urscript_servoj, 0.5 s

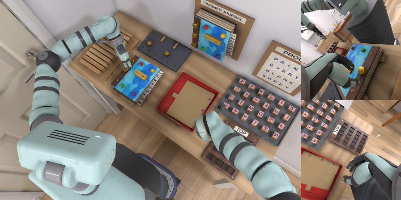R joints 134 74 -125 132 -88 59 -15, 393 -160 162, 29 64 -71, -28 -65 -71, 20, tips 13 23 104, 20 56 105, 5 56 105. L joints 70 64 -61 74 156 -106 -60, 503 278 86, 0 0 -100, 42 91 0, 34, tips 12 -16 104, 20 -62 105, 6 -62 106. Torso joints 241. Base. Camera 163 -223 1029, 24 29 -92, 54 -83 -12
servoj([2.3320, 1.2924, -2.1898, 2.3088, -1.5319, 1.0384, -0.2542]) # right
rq_move(192) # right
set_thumb([0.013, 0.023, 0.104]) # right
set_index([0.020, 0.056, 0.105]) # right
set_middle([0.005, 0.056, 0.105]) # right
servoj([1.2159, 1.1194, -1.0622, 1.2945, 2.7274, -1.8488, -1.0424]) # left
rq_move(147) # left
set_thumb([0.012, -0.016, 0.104]) # left
set_index([0.020, -0.062, 0.105]) # left
set_middle([0.006, -0.062, 0.106]) # left
set_torso([0.241])
set_base([0.000, 0.000, 0.0000])

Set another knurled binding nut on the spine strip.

rq_move(191) # right
servoj([1.2796, 1.0553, -1.0902, 1.1160, 2.6257, -1.6356, -0.9138]) # left
set_base([0.000, 0.000, -0.0001])
